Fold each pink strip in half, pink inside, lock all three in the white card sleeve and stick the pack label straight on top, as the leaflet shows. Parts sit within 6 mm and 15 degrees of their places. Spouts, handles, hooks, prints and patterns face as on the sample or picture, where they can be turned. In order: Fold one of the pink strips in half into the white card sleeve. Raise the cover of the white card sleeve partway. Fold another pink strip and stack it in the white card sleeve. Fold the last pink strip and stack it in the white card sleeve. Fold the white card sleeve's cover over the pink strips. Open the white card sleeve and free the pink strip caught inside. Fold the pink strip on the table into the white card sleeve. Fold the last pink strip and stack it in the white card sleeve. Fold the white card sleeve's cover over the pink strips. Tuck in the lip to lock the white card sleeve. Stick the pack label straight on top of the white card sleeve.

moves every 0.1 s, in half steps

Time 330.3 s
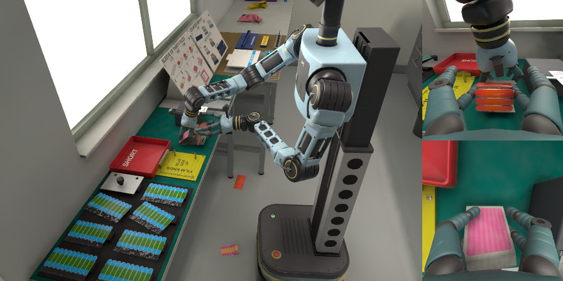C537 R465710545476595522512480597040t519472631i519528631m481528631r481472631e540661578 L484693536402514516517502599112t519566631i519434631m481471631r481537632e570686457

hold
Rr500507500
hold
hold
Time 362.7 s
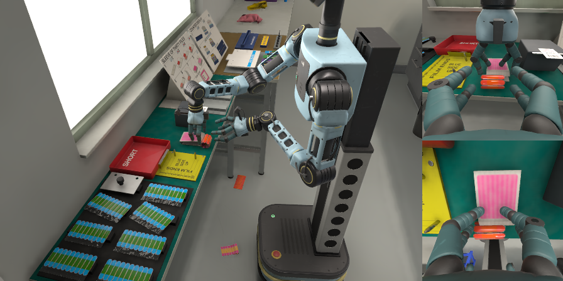C537 R478708539500600500521500598024t519479631i519520631m481551632r481456633e543665579 L500698533407531519520500598061t519537631i519460631m481463631r481538631e582687453

Rm500506499r500494499 L487504502t500488500i500511500m500512500r500488500
Rm500505499r500494499 L489502503t500488500i500512500m500512500r500488500
Rr500494499 L489502503t500488500i500512500m500512500r500488500
Rr500494499 L487502502t500488500i500512500m500512500r500488500
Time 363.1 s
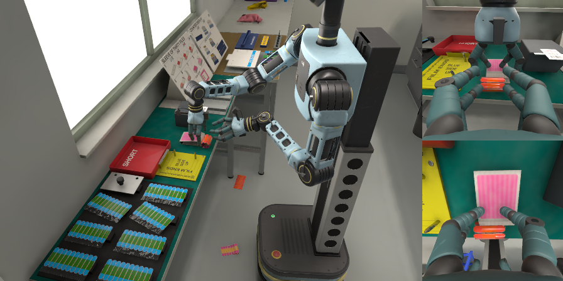C537 R478708539500600500521500598024t519479631i519520631m481556631r481450632e543665579 L497699534407531519520500598034t519522631i519473632m481476631r481525631e581687454

Rr500495499 L487504502t500495500i500513500m500510500r500488500
Rr500495499 L486504504t500495500i500506500m500505500r500495500
L488504505t500497500i500506500m500504500r500495500
L489504503500502500500t500497499i500504499m500503499r500496499
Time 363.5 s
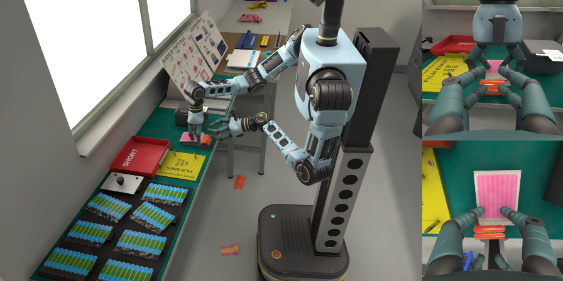C537 R478708539500600500521500598025t519479631i519520631m481557631r481445631e543665579 L495700534407531519520500598018t519516631i519482632m481484631r481517631e580687455

Rr500498500 L489502503t500491497i500514495m500513495r500486495
L491502501t500499500i500503500m500501500r500499500
Lt500501501
Li500496502
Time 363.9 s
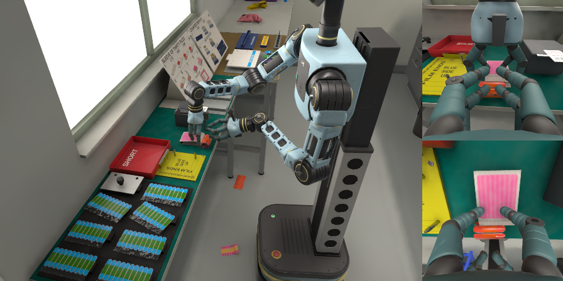C537 R478709539500600500521500598025t519479631i519520631m481557631r481443631e543665579 L493700535407531520521500598011t519514631i519487631m481487630r481513630e578687455

hold
hold
L489502503501500502500
L477506506502500507500
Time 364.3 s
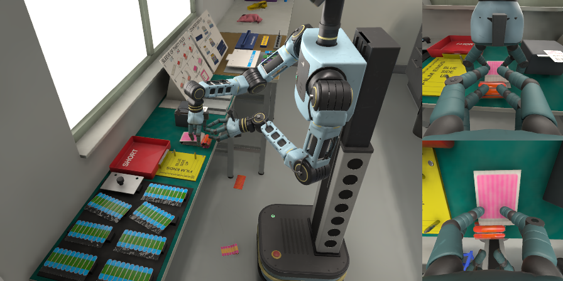C537 R478708539500600500521500598025t519479631i519520631m481557631r481443631e543665579 L493700535407530520521500598013t519515631i519485631m481485631r481515631e578687455

L468510509501500511500
L465512510501500511500
L468512509501500509500
L475514507
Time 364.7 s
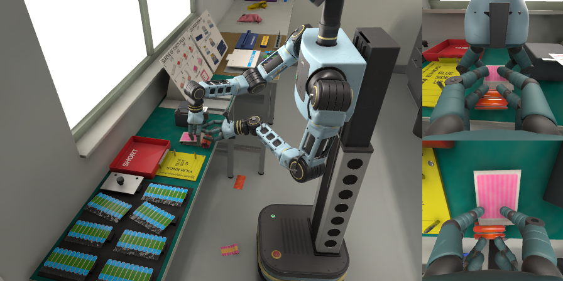C537 R478709539500600500521500598025t519479631i519520631m481557631r481443631e543665579 L486702537405525520521500598014t519515631i519485631m481485631r481515631e575686458

L484514504e480498504
L494514500
L500510500
L502508499499500498500
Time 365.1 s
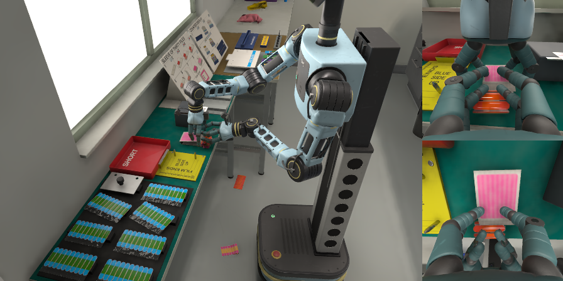C537 R478708539500600500521500598025t519479631i519520631m481557631r481443631e543665579 L485704537405524520521500598014t519515631i519485631m481485631r481515631e572686458

L504508499
L504508499499500496500
hold
hold
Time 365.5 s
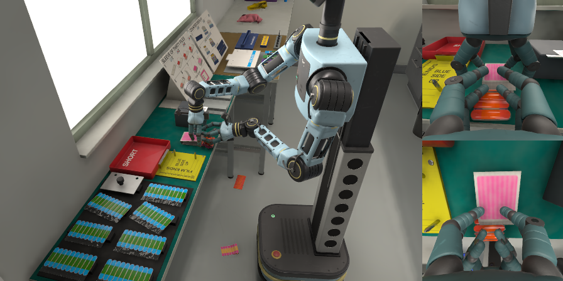C537 R478708539500600500521500598025t519479631i519520631m481557631r481443631e543665579 L486705537405526520521500598014t519515631i519485631m481485631r481515631e573686458

hold
L498504499
hold
Lm500499501
L500504500
hold
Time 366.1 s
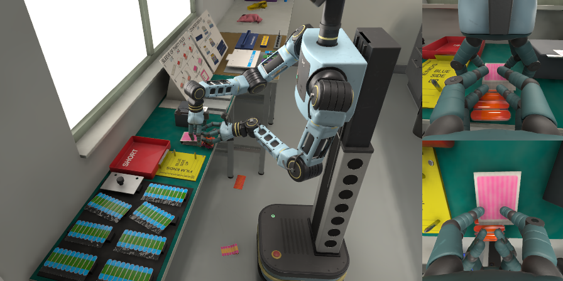C537 R478708539500600500521500598025t519479631i519520631m481557631r481443631e543665578 L485705537406526520521500598014t519515631i519485631m481485631r481515631e573686458

L502506499
L502508499
L502510499m500499500r500501501
L502510499
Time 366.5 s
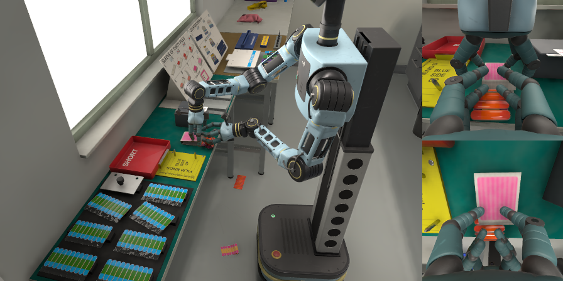C537 R478708539500600500521500598024t518479631i519520631m481557631r481443631e543665578 L486706537406526520521500598014t519515631i519485631m481485631r481514631e573686458

hold
Lr500502501
hold
hold
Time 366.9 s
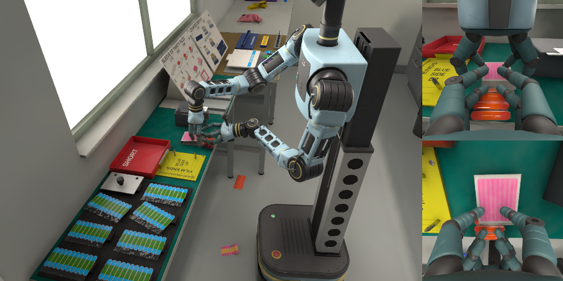C537 R478708539500600500521500598024t518479631i519520631m481557631r481443631e542665578 L486706537406526520521500598014t519515631i519485631m481485631r481515631e573686458

hold
hold
hold
Lr500502500
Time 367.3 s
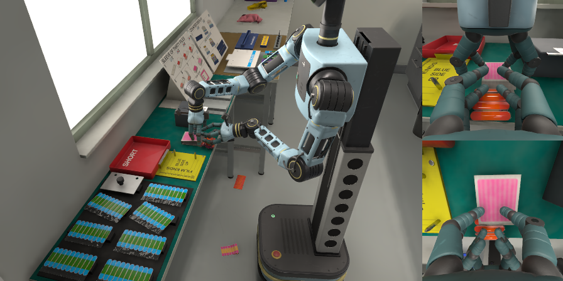C537 R478708539500600500521500598024t518479631i519520631m481557631r481443631e542665578 L486706537406526520521500598014t519515631i519485631m481485631r481515631e573686458

L500506500
L500508500
L501510498
L501510498
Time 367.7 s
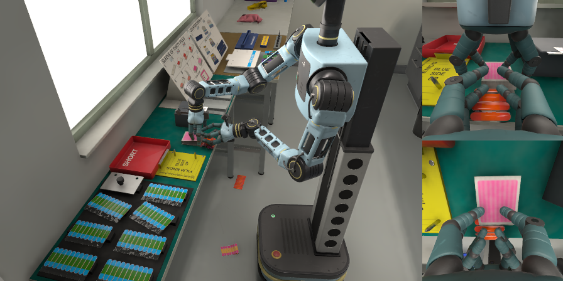C537 R478708539500600500521500598024t518479631i519520631m481557631r481443631e542665578 L486707537406526520521500598014t519515631i519485631m481485631r481515631e573686458

L501510498r500502501
hold
Lm500498501
L500504500
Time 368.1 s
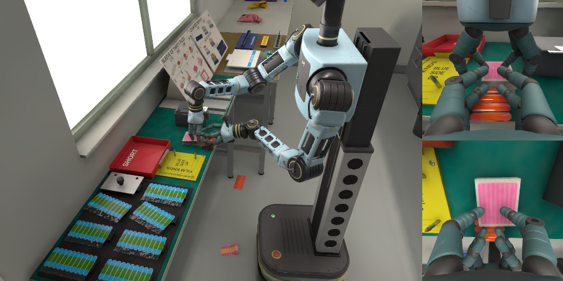C537 R478708539500600500521500598024t518479631i519520631m481557631r481443631e542665578 L486707537406526520521500598014t519515631i519485631m481485631r481515631e573686458

hold
hold
R500504500 L500506500
R500506500
L500508500
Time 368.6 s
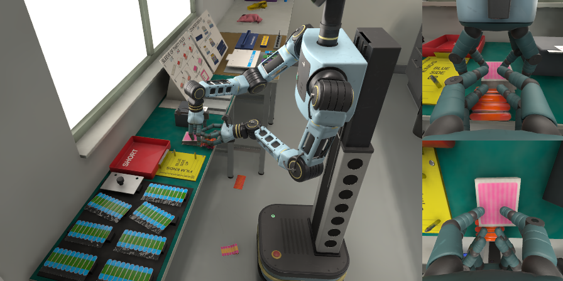C537 R478708539500600500521500598024t518480631i519520631m481557631r481443631e542665578 L486707537405526520521500598014t519515631i519485631m481485631r481515631e573686458

R499508502
L500508500
R499508502
hold
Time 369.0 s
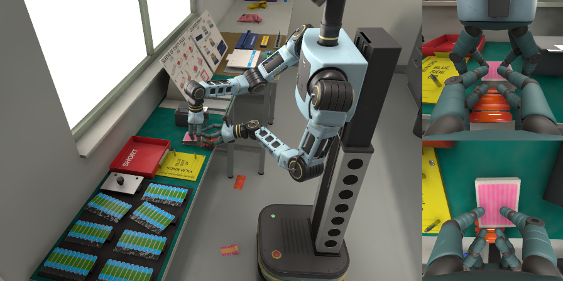C537 R478708539499600500521500598024t518480631i519520631m481557631r481443631e542665578 L487708537405526520521500598014t519515631i519485631m481485631r481515631e573686458

L498506499
hold
hold
hold
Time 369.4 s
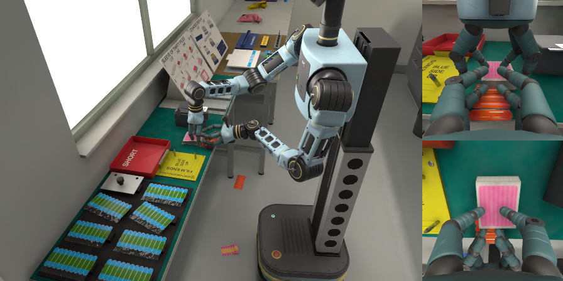C537 R478709539500600500521500598023t518480631i519519631m481557631r481443631e542665578 L486708537406526520521500598014t519515631i519485631m481485631r481515631e573686458

R502506501 Lr500501501
R502508499 L501502498m500499500r500501500
L501504498
R502510499
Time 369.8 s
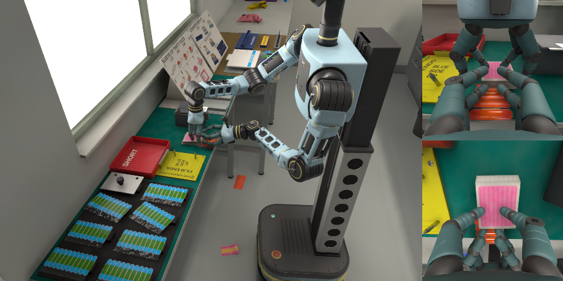C537 R478709539499600500521500598023t518480631i519519631m481557631r481443631e543665578 L486709537406526520521500598014t519515631i519485631m481484631r481516631e573686458

L500504500
Lr500499500
hold
Lm500500501
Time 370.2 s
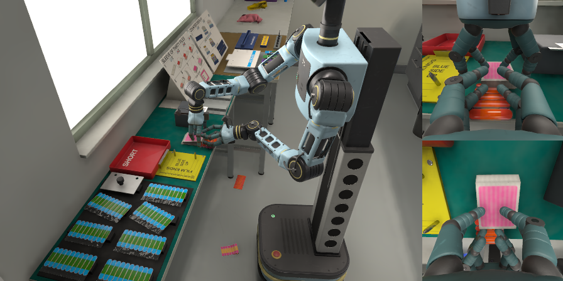C537 R478709539499600501521500598023t518480631i519520631m481557631r481443631e543665578 L487709537405526520521500598014t519515631i519485631m481484631r481516631e573686458

hold
hold
R500510500
L498504499m500501500
R499512502 L500506500
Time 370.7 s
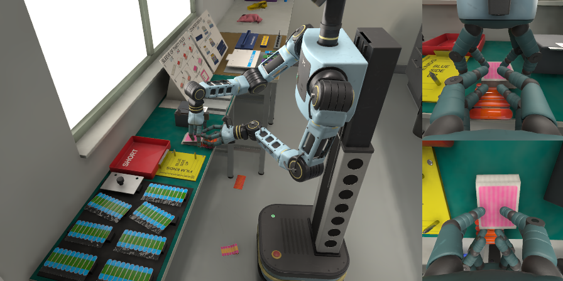C537 R478709539499600501521500598023t518480631i519520631m481557631r481443631e543665578 L487709537405526520521500598014t519515631i519485631m481485632r481516631e573686458

R499514502 Lr500499500
hold
hold
hold
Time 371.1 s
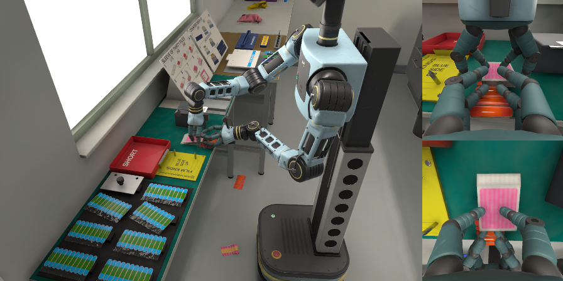C537 R478710539499600500521500598022t519481631i519519631m481557631r481443631e543665578 L487710537406526520521500598014t519515631i519485631m481486631r481515631e573686458

Ri500502501 Lm500499499
L500500500
hold
hold
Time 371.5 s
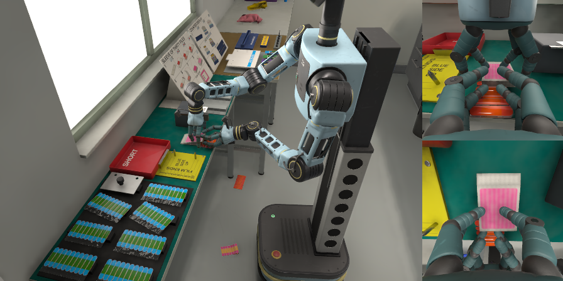C537 R478710539499600500521500598022t519480631i519519631m481557631r481443631e543665578 L487710537406526520521500598014t519515631i519485631m481485630r481514631e573686458

L501502498
R502506499 Lm500500501r500501500
R502508499 L501504498
hold
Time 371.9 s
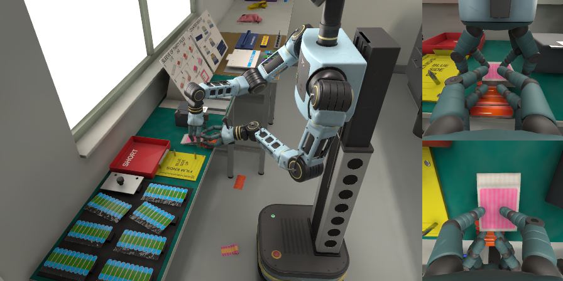C537 R478710539499600500521500598022t519481631i519519631m481557631r481443631e543665578 L487710537406526520521500598014t519515631i519485631m481485631r481515631e573686458

R502508499 L502504501
hold
hold
R502506501 L500504500
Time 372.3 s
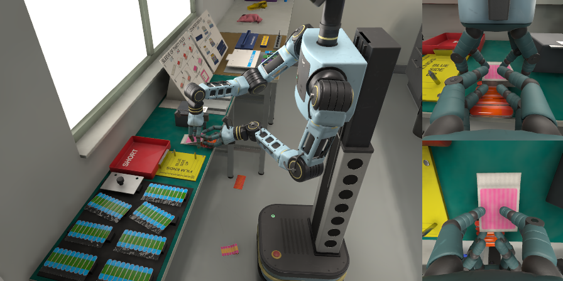C537 R478711539499600501521500598022t519481631i519519631m481557631r481443631e543665578 L487710537405526520521500598014t519515631i519485631m481485631r481515631e573686458

hold
Lr500501501
hold
R502508501
L502504499
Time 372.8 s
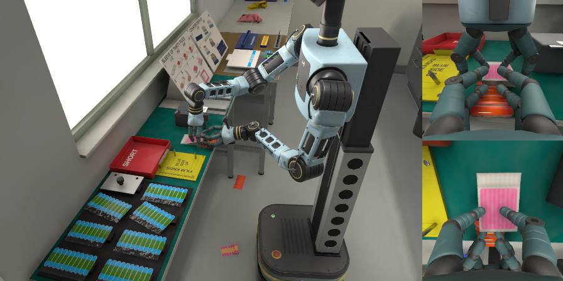C537 R478711539499600501521500598022t519481631i519519631m481557631r481443631e543665578 L487710537405526520521500598014t519515631i519485631m481485631r481515631e573686458

R502510501
hold
L500504500
R502512501 Lr500501500
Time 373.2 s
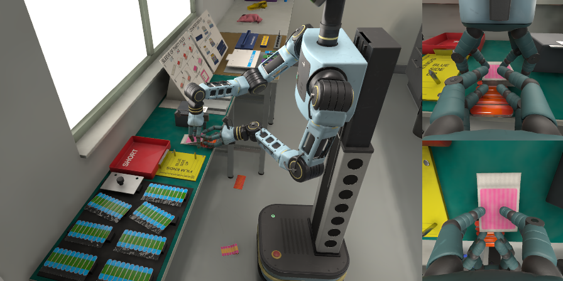C537 R478711539499600501521500598022t519481631i519519631m481557631r481443631e543665578 L487710536405526520521500598014t519515631i519485631m481485631r481515631e574686458

Lm500500499
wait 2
R502506501
R502500501 Lm500500501
R502494501
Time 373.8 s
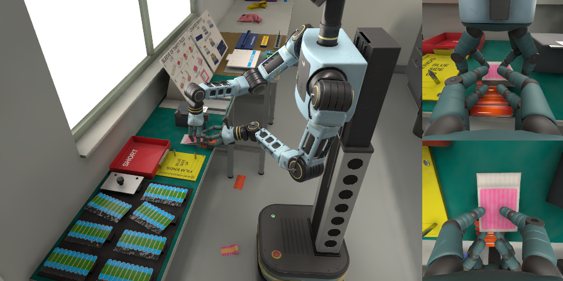C537 R478711539499600501521500598022t519481631i519519631m481557631r481443631e543665578 L487710537405526520521500598014t519515631i519485631m481485630r481515631e573686458

R502490501
R502486499e496492507 Lr500502500
R502484499
R502482501
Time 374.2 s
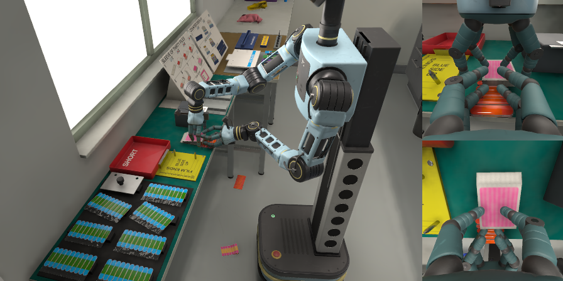C537 R478709539500600501521499598025t519479631i519520632m481557631r481443631e542664579 L487710536405526520521500598014t519515631i519485631m481486631r481515631e574686458

R502484501
Lm500499500
R500494500 Lr500501501
hold
